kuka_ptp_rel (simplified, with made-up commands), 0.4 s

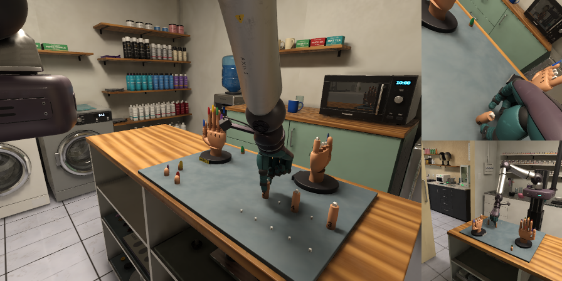R joints 55 72 36 96 19 -1 -87, 549 -148 54, 0 0 -100, 94 34 0, 16, tips 15 25 124, 15 69 125, 6 44 74, -10 40 66, -22 39 60. Torso joints 880. Base. Camera 92 -463 333, 61 74 -29, 77 -64 0

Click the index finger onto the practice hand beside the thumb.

PTP_REL {A1 0.01, A2 0.47, A3 -0.02, A4 -0.35, A5 -0.21, A6 -0.02, A7 -0.07}
GRIP(11.2)
SET_thumb({thumb_x 0.1, thumb_y 3.8, thumb_z 0.0})
SET_index({index_x 0.1, index_y -3.5, index_z 0.0})
